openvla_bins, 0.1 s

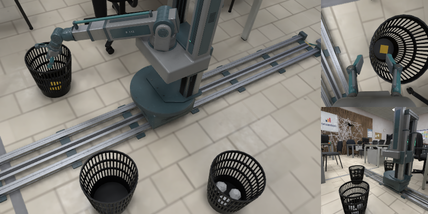R -684 -277 1932, -47 54 69, -29 -84 46, 61. Base. Camera 1772, 9 -62 -78

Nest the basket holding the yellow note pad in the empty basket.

126 132 132 128 128 128 162 128 128 128
